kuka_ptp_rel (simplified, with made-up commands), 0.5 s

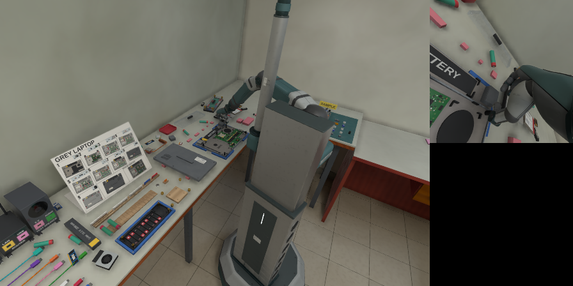R joints -74 76 65 -2 -23, 258 691 848, 25 4 -97, -3 100 4, 20, tips 17 19 106, 18 63 108, 6 44 74. Torso joints 771. Base. Camera -871 -325 1737, 59 56 -58, 72 -70 5

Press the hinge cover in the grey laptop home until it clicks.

PTP_REL {A1 0.58, A2 2.01, A3 -3.15, A4 3.08, A5 11.25}
GRIP(15.9)
SET_index({index_x 0.8, index_y -8.3, index_z 0.4})
